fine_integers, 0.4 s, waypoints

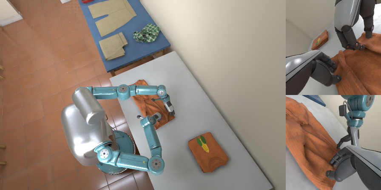R 504 -130 837, -7 -2 -100, 96 27 -7, 24, tips 15 27 124, 21 67 126, 4 67 126. L 633 -111 818, 0 0 -100, -14 99 0, 20, tips 16 -28 124, 21 -64 125, 4 -63 125. Base. Camera 347 -535 2118, 12 46 -88, 87 -47 -12
50412,-13042,83714,-18662,-24700,853,2450,1524,2726,12423,2106,6667,12564,417,6686,12560,63340,-11113,81784,2160,-31308,18,2042,1635,-2793,12439,2127,-6405,12535,430,-6267,12540,0,0,0

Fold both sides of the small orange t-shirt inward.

50415,-13051,83704,-18660,-24697,854,3440,1525,2193,12423,2105,7190,12564,418,7108,12561,63446,-11102,81662,2161,-31315,0,1833,1537,-2847,12431,2127,-6304,12535,428,-6249,12540,2,-1,-3
